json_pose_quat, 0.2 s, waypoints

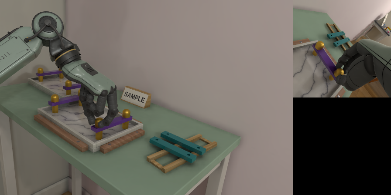R 521 -146 935, 2 -4 -100, 47 -88 4, 13, tips 17 39 148, 32 73 150, 8 70 149, -13 52 67. Camera 153 -648 1228, 70 63 -33, 69 -72 9
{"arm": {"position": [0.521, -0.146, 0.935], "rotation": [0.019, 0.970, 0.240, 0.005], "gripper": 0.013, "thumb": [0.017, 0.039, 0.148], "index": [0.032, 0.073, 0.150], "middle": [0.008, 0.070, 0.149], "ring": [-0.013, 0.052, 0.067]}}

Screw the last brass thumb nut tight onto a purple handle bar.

{"arm": {"position": [0.522, -0.146, 0.935], "rotation": [0.019, 0.972, 0.236, 0.005], "gripper": 0.016, "thumb": [0.016, 0.038, 0.148], "index": [0.031, 0.072, 0.149], "middle": [0.012, 0.074, 0.150]}}
